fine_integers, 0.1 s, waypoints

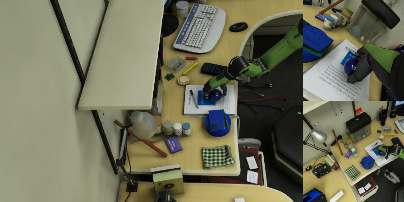R 538 -346 45, 5 -5 -100, 75 -65 7, 66, tips 15 7 125, 21 89 126, 4 86 125, -12 86 122. Camera 1475 540 1452, -36 -57 -74, -77 63 -12
53835,-34642,4469,27939,12778,437,6591,1530,697,12454,2082,8947,12552,401,8629,12531,-1205,8578,12153

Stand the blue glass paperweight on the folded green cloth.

53817,-34632,4474,27942,12802,454,4870,1524,701,12438,2081,7847,12552,401,8729,12531,-1207,8153,12148
